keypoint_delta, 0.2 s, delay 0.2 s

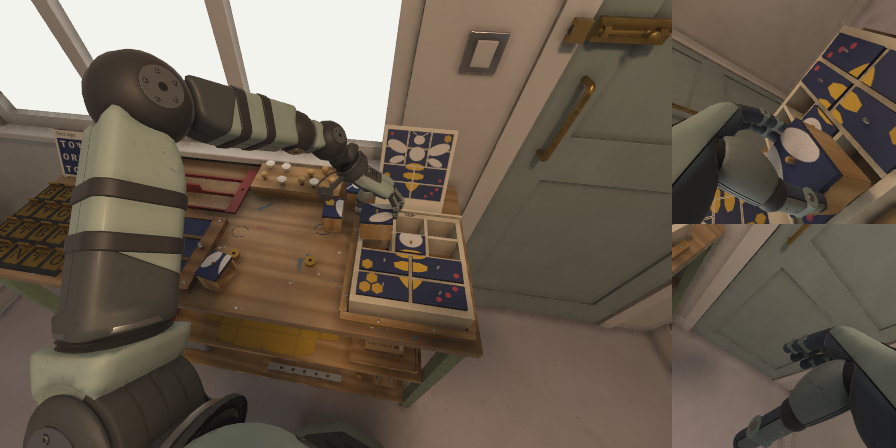R 484 368 104, 0 100 0, 44 0 90, 81, tips 13 -10 103, 18 89 104, 3 90 105, -11 90 102. L 91 460 437, 7 100 4, -99 6 13, 65, tips 13 -1 105, 20 -78 105, 5 -78 105, -8 -36 47. Base. Head 26 49. Camera 630, 0 75 66, 100 0 0

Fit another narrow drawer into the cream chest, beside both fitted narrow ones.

R500500500499500500499500500 L509510495516499499485501498t501473498i499513500m500513499r500501501
